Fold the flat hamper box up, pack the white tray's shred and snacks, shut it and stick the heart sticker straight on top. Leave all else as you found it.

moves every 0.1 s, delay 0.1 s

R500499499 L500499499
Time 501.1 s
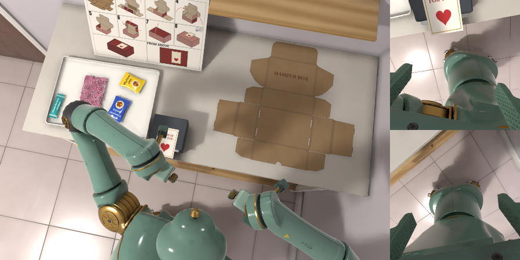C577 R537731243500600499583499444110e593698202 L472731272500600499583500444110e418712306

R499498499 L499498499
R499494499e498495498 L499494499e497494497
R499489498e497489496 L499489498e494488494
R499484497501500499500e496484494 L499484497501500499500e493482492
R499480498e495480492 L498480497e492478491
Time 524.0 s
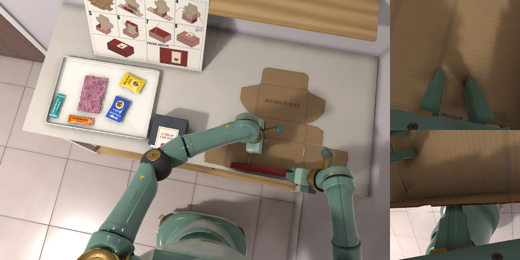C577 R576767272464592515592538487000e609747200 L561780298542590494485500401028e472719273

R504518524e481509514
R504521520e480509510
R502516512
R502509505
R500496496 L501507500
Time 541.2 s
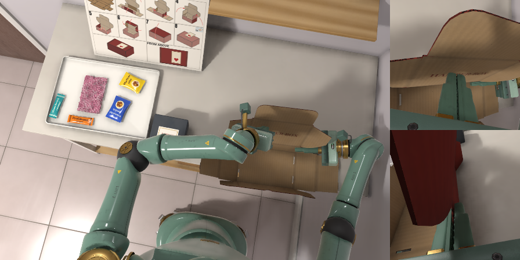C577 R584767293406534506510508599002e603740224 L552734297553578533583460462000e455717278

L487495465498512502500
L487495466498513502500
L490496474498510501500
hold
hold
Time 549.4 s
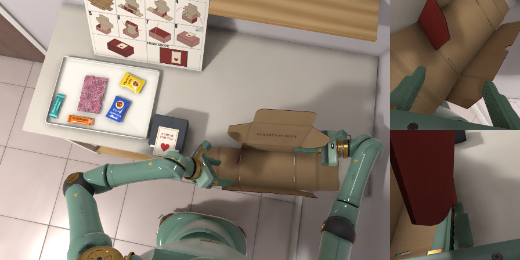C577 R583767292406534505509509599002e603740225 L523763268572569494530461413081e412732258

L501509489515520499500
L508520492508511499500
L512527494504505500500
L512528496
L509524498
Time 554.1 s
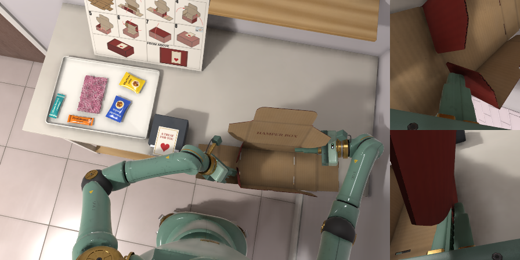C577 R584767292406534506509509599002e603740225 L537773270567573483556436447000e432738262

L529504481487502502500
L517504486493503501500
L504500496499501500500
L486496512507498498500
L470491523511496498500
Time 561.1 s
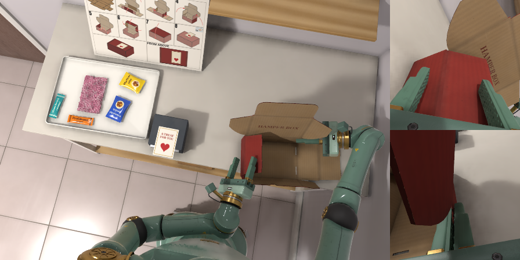C577 R585767301407535507508503600002e602732235 L540757282531516594562422493067e453759224

L501500503514482500500
L501500507510487501497
L502499514504494501497
L503502521500500502500
L503500524
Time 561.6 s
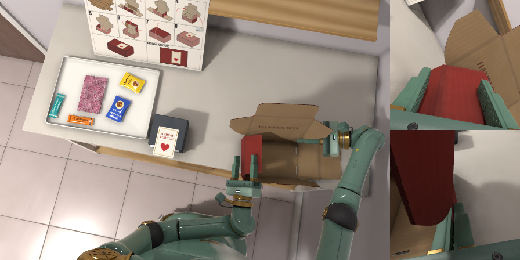C577 R585767301407536507509503600002e602733234 L541757286510500600564423494064e463758223

L502499519499502502500
L501499510
hold
hold
L505505501497503507505
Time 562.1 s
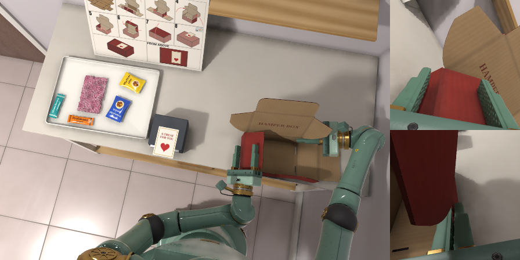C577 R585767301407535508509503600002e602733234 L542757292512502599565425493064e463758226

L509510501494507515507e497498510
L509512500493508519500e495497512
L508512500492508519500
L507512500491508519500
L505512499490508518494
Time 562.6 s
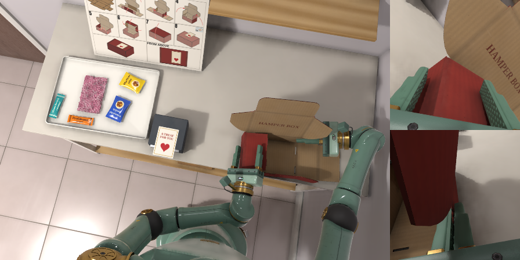C577 R585767301407535508510502600002e602733234 L546762292521517596583444492071e462757230

L503512499488507517500
L503514498487507516493
L502515497486507516500
L501515497485506516490e507498503
L499514497486504517490
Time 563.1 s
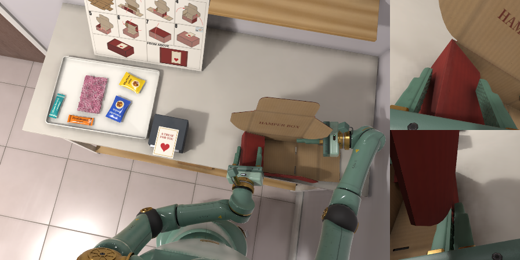C577 R586766301407536508510502599002e602733234 L546769291522544587595470491054e464756231

L499514497487504518490
L497515496486503517490e515496500
L496515496485502515490e513494506
L495512497487501510490e508495508
L496509499491501506490e502497506
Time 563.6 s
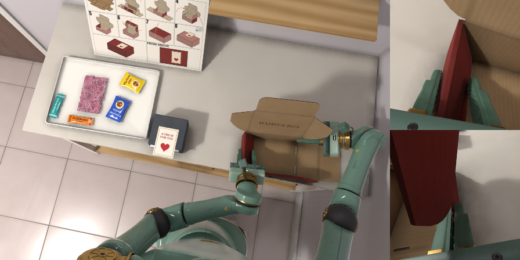C577 R586766301407536509510502599002e602733234 L544774289509567574600497491032e470754232

L495505500496501503490e498499503
L496503501499501501490
L496502501500500500490
L496502501500500501490
Le495498511
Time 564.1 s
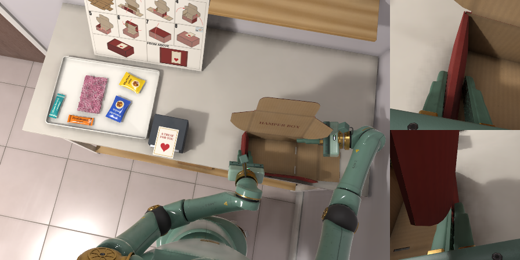C577 R586767301407535508510502599002e602733234 L542775288508571570599499489020e469754233

Le494494522
Le494491526
L498502501499499501491e495491521
L496501501499499501491e496495512
L497501501500499501492
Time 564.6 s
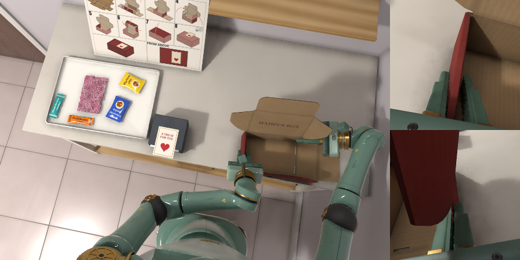C577 R585767301407535508510502599002e602733234 L541775289508571570599499489015e466751243

hold
L499501500496500501500
L500501500489500502500
L500503501483500503497e512496500
L500506505481499503500
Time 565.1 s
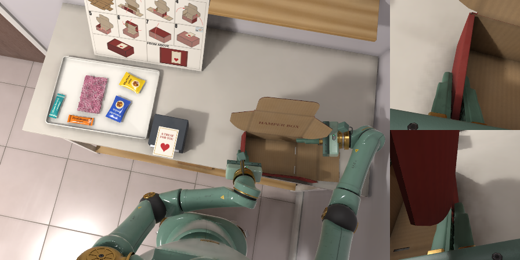C577 R585767301407535508510502599002e602733234 L541775289507578563599500489008e468750243

L501509506484499502500e511492507
L501512504
L501513502
L500514500
L500516501
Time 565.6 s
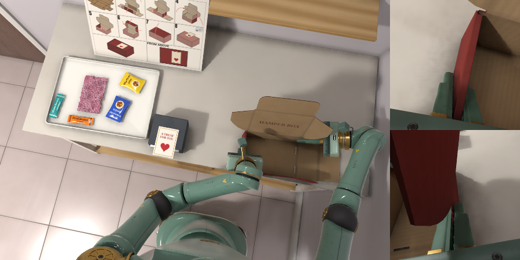C577 R586766301407536509510502599002e602733234 L541778290506587548599500489007e470748245

L500516501
R500501501500500500500 L500500501500500500500
hold
L501499502
hold
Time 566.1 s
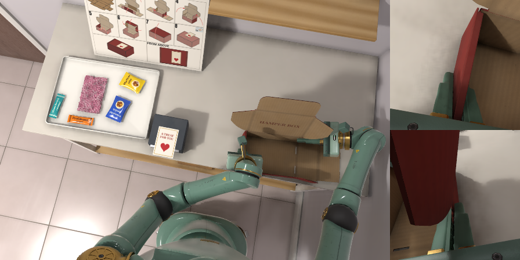C577 R586767301407535509511502599002e602733234 L541778290506589546599499489007e471748244

hold
R500500499499499500515 L500500500502500500497
R500500499499499500513
L500501500
R499499500500500499500 L500501500
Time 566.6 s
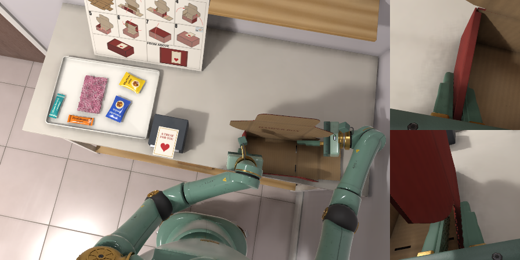C577 R586767301407535509510502599015e602733234 L541778290506588547599500489006e470748244

R500500500500500499515
R500500500
hold
hold
L497501500
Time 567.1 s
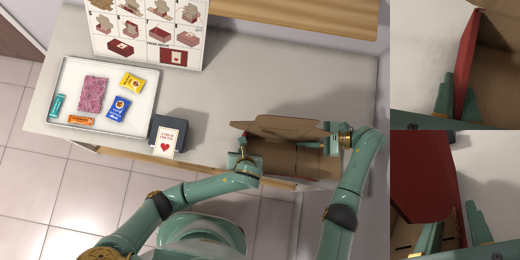C577 R586766301407536509510502599030e602733234 L541778290506588547599500489006e470748244

L481501502
L462501505e467510499
L453501505501499500500e459510498
R497499501498501499491 L452501503501498500500e459509495
R485495509487503495500 L455501498501496500500e464509490
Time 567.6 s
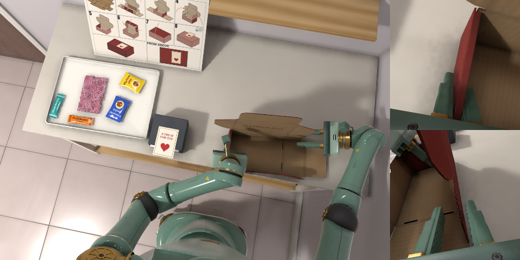C577 R586766301407537509511503599020e602733234 L524778292506588547599499490006e456752243

R472491516475505491494 L458501494501494500500
R468489515469508489500 L459501490501492500500
R472491506468510490495 L460501487500491501500
R478495492470512491500 L461501485500490501500e478508477
R483497480471515491500 L464500486501491501500e479505479
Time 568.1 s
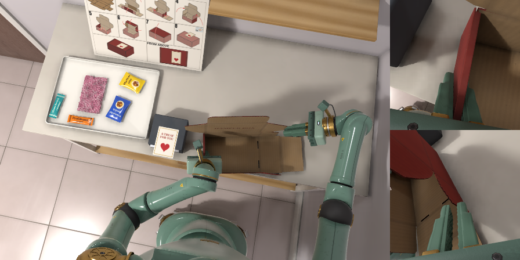C577 R572762305416554498528548583008e599733236 L503778287499588547600499504006e442757233

R489502465472517492500 L476500491501494501500e486503487
R493504454473519493500
R497507446473520493500
R497507443474521493491e526509445
R495507443475520493500e522505448
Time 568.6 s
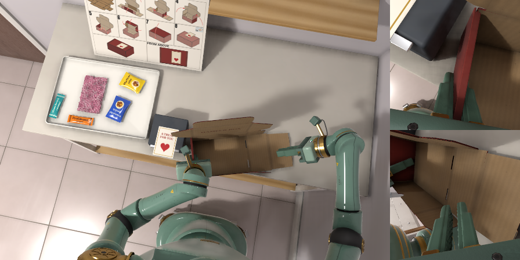C577 R568765282424565497559572537000e611741212 L497778285496588548600500509006e439758229

R491507447478518493500e518501454
R478509456484512494500e508503465
R468510466490507495500e498507476
R475507480495503497500 L499500500
hold
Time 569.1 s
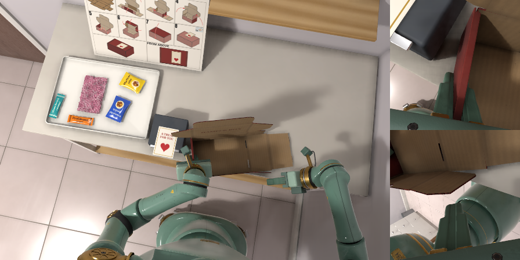C577 R557769262430572495571570505000e614744196 L497778285496588548600500509006e439758229

hold
hold
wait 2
R501500500 L500501500
hold
L500501501
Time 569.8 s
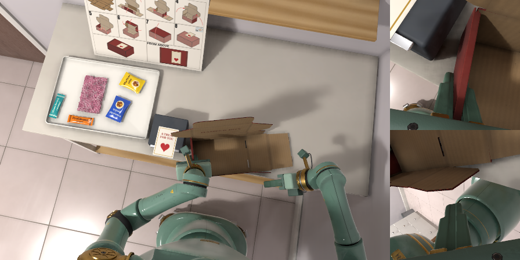C577 R557769262430571494571570505000e614743196 L497778285496588548600500509006e439758229

hold
hold
R499509511500499500500
R499517523500497500500
R501513534
R502503538e487499536
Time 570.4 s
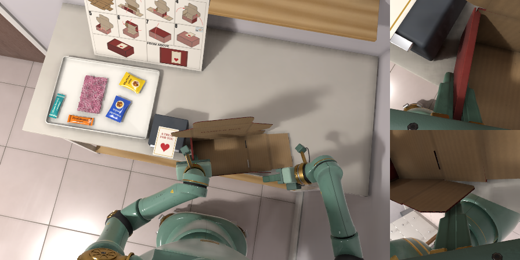C577 R557774270430571492571570507000e611745204 L497778285496588548600500509006e439758230

R495497537500500500500e484498537 L500501500
R484496533499499499500
R471494521496497499500
R464493507494494499500
R464497495493493499500
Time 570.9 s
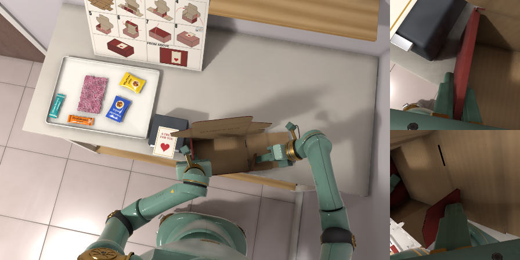C577 R545771283432571482571570507000e602742221 L497778285496588548600500509006e439758229

R468501488493493499500
R477503486494495500500
R486502487496496500500e493503501
R494500492
R500499499500500500500
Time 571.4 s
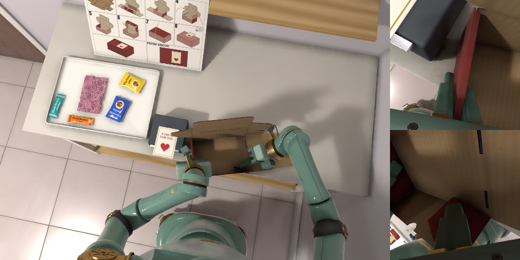C577 R537772277434570472571570507000e598743225 L497778285496588548600500509006e439758230

R514496512504504501500
R529493524508508501500
R542493528508509503500
R548494529508509504500e511496497
R546494533513513505500
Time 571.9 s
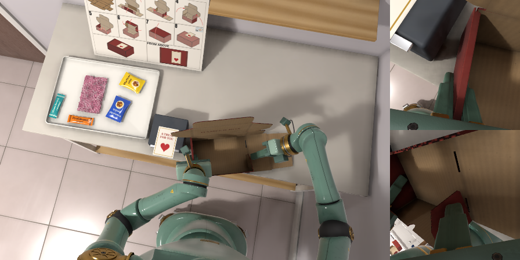C577 R552770288429569488569572506000e603741224 L497778285496588548600500509006e439758230

R539494539518518505500
R526495548520522504500
R511495553520522503500
R493497545517518502500
R481499531513514502500e469515499
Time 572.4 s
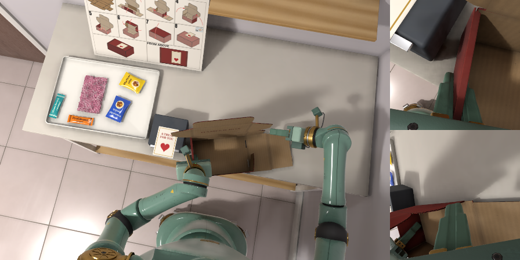C577 R563767312427560533566575507000e597745222 L497778285496588548600500509006e439758229

R474502510506507503500
R476502492501501502500
R487501474496496500500
R497500463493492499500
R492502461494493497500
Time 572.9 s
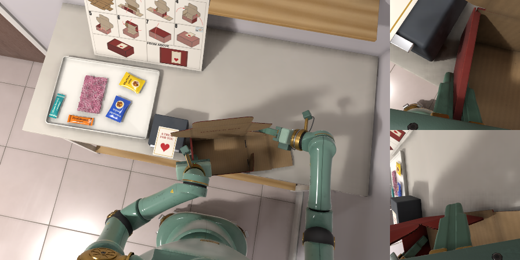C577 R555768306427559533564576506000e594749216 L497778285496588548600500509006e439758230

R480505466497495496500
R469508476499498496500e488511484
R463510488500499497500e478512492
R462509503e475508504
R466506512e476503512
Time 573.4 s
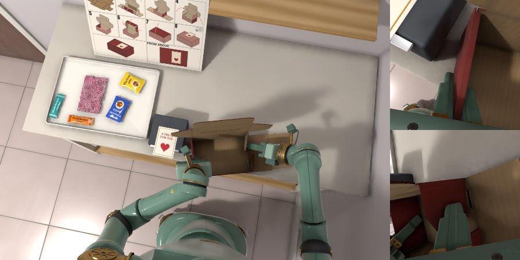C577 R540772296429564529568573507000e588754210 L497778285496588548600500509006e439758230

R478503511500500500500e484500510
R494500503
R516497491
R532494482498498500500
R541494483491491499500
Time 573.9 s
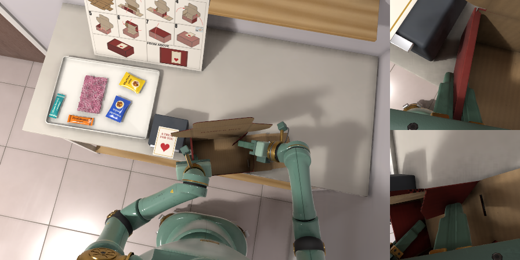C577 R541772295429564528569572507000e589753210 L497778285496588548600500509006e439758230

R545493489484484498500
R551492493484484499500e538468530
R555491492488488499500e533471520
R555491490492492499500e530475509
R555492490495495500500e528477503
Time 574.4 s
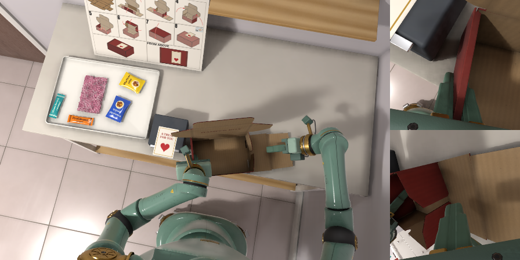C577 R566768290428569498569572507000e608740219 L497778285496588548600500509006e439758229

R551495492497497500500e523480501
R544498494497497500500e517484502
R536502497498498501500e510488504
R527504499e505492505
R515503500
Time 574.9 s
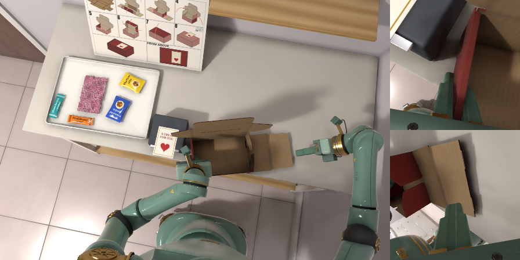C577 R589768288427568492567574507000e616732221 L497778285496588548600500509006e439758229

hold
hold
hold
hold
R500503500 L500501500500500497500
R501506501 L500500500500500494500
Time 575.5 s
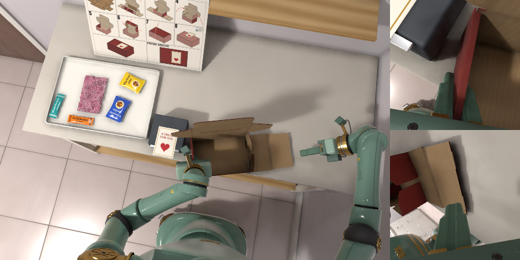C577 R589769288427568492568573507000e616732221 L497778285496588548600500509006e438758230

R501507501 L499500500501500493500
R500506501 L499500500501500493500
R494505499 L499499500501500493500
R487504499500500501500 L499499500501500493500
R478503498
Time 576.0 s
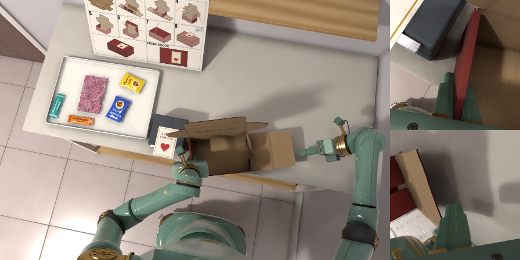C577 R588772288427568492567574507000e614734221 L497778285507587549599487509006e431756230

R473500497500500502514
R474489498500500503507 L500500499500500504500
R478477500499500505500 L501501499499500508500
R479470502499500506510 L503501499499500509500
R478470503499500506533e499498504 L503501499499500509500
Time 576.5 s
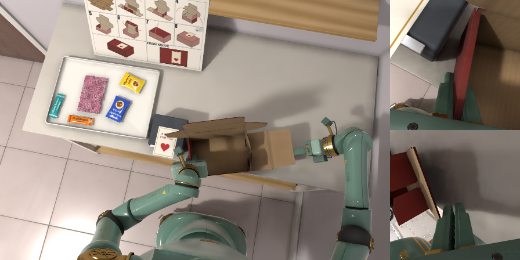C577 R576766288423564491563577506004e613735220 L497778285502588548599493510006e436757229

R475473503500500506500e496501505
R471478503500500506519e493503505 L501501500499501502500
R468484503499500506500e490505506 L500501500
R465489503499500505511
R464495503
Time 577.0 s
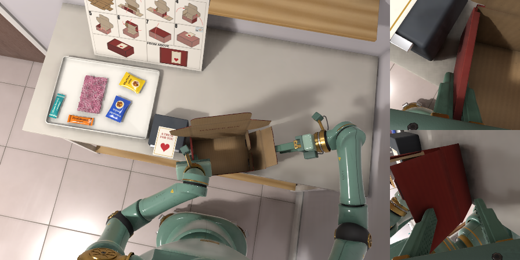C577 R561755289417555491555583505062e609737223 L497778285496588547600499509006e440758229

R465500502500500502506
R467506500
R471511499500501499500
R478512498501501494500e486509500
R485510499502500489500e490504502
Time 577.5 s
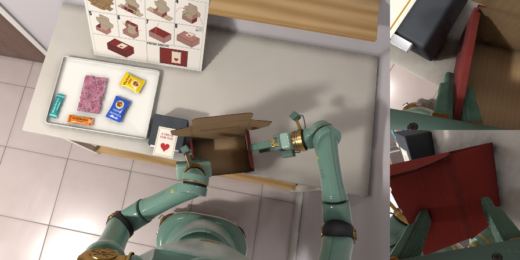C577 R544757290417555491555584505068e601741224 L497778285496588547600499509006e439758229

R491508499502500485500e496499505
R493508499502500482500e499496508
R495509499502500481500e499494510
R496510500502500481495e498494511
R497511500502500481500e497494511
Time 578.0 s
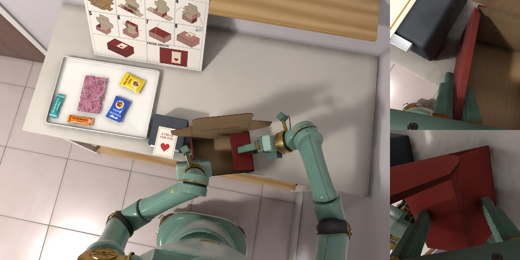C577 R540762289437577493577564507068e600739228 L497778285496588547600499509006e439758229

R498511500502500481489e496494511
R500512500502500481500e495494511
R501512500501500483500
R501507500501500489500
hold
